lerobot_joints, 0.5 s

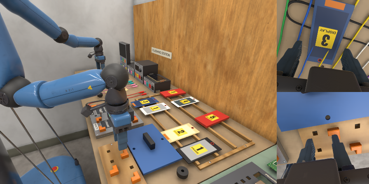R joints 38 -2 108 0 -106 -30, 348 -421 43, 0 1 -100, -13 -99 -1, 35. L joints 27 41 40 0 -82 -21, 592 479 24, 0 0 -100, 11 -99 0, 78. Torso joints 688. Base. Camera 195 -800 405, 46 78 -42, 85 -52 -2
{"right_j1.pos": 37.6, "right_j2.pos": -2.3, "right_j3.pos": 108.3, "right_j4.pos": 0.3, "right_j5.pos": -106.2, "right_j6.pos": -30.1, "right_grip.pos": 37, "left_j1.pos": 27.3, "left_j2.pos": 41.4, "left_j3.pos": 40.3, "left_j4.pos": 0.1, "left_j5.pos": -81.9, "left_j6.pos": -21.1, "left_grip.pos": 83, "t1.pos": 688.1, "forward.pos": 0.0, "left.pos": 0.0, "turn_left.pos": 0.0}

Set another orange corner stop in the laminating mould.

{"right_j1.pos": 40.2, "right_j2.pos": 0.2, "right_j3.pos": 104.1, "right_j4.pos": 0.0, "right_j5.pos": -104.2, "right_j6.pos": -32.8, "right_grip.pos": 37, "left_j1.pos": 27.3, "left_j2.pos": 41.4, "left_j3.pos": 40.3, "left_j4.pos": 0.1, "left_j5.pos": -81.9, "left_j6.pos": -21.1, "left_grip.pos": 83, "t1.pos": 688.1, "forward.pos": 0.0, "left.pos": 0.0, "turn_left.pos": 0.0}
